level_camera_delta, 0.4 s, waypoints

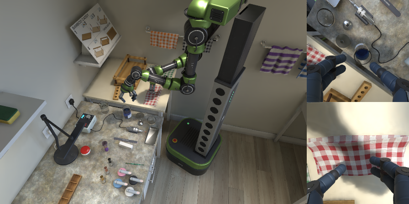R 3 1158 1225, 0 100 0, -20 0 -98, 46, tips 0 -32 146, 12 31 147, -12 32 147. L -174 1053 1009, 0 100 0, -94 0 -35, 45, tips 0 32 146, 12 -30 147, -12 -31 147. Base. Camera 1219, 0 73 68, 100 0 0

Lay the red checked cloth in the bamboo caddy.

R500519496500506500487t500506500i500494500m500493500 L500500500500500500499t500500500i500500500m500500500 B500500500
